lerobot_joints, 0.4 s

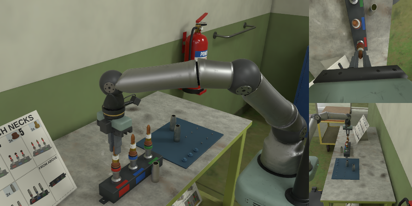R joints -76 47 -49 68 34 79 123, 439 478 994, 0 0 -100, -100 5 0, 12. Torso joints 462. Base. Camera -137 1036 1525, 55 -72 -42, -79 -61 2
{"j1.pos": -75.6, "j2.pos": 46.6, "j3.pos": -48.6, "j4.pos": 68.1, "j5.pos": 34.0, "j6.pos": 79.2, "j7.pos": 123.4, "grip.pos": 11, "t1.pos": 461.8, "forward.pos": 0.0, "left.pos": 0.0, "turn_left.pos": 0.0}

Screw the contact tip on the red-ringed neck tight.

{"j1.pos": -77.4, "j2.pos": 48.0, "j3.pos": -52.8, "j4.pos": 68.1, "j5.pos": 36.9, "j6.pos": 80.4, "j7.pos": 138.0, "grip.pos": 0, "t1.pos": 461.2, "forward.pos": 0.0, "left.pos": -0.2, "turn_left.pos": 0.0}
